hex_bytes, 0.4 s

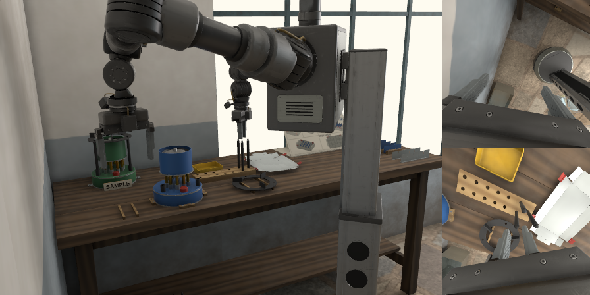R 81 391 1726, 0 100 0, 49 0 87, 24. L -241 261 931, 0 100 0, 85 0 53, 110. Base. Camera 582, -1 25 97, 100 3 0

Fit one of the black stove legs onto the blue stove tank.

80980D902800800800C70800800800800800800000800800800
